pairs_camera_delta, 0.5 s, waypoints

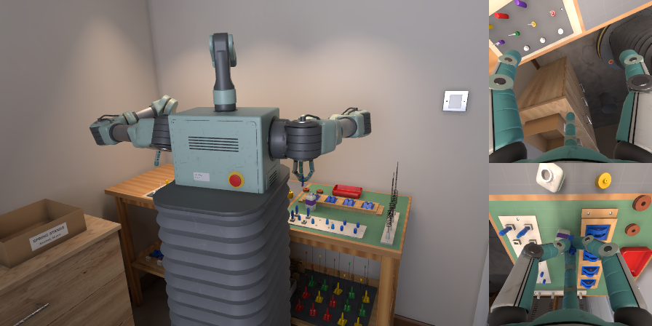R 258 68 1472, 5 96 29, 86 -18 47, 6, tips 0 -8 145, 11 6 146, -10 6 146. L -318 -18 1486, 5 95 29, 93 7 -37, 142, tips 0 82 147, 71 -41 147, -71 -41 147. Base. Camera 1446, -5 -95 -30

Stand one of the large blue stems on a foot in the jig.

R: position x=+65 y=+30 z=+59 rotation rx=+0.4 ry=+0.1 rz=-0.2 grip=-6 thumb thumb_x=+0 thumb_y=+11 thumb_z=-6 index index_x=-16 index_y=-8 index_z=-9 middle middle_x=+16 middle_y=-8 middle_z=-9 | L: position x=+0 y=+0 z=+0 | base forward=+0 left=+0 turn_left=+0.0
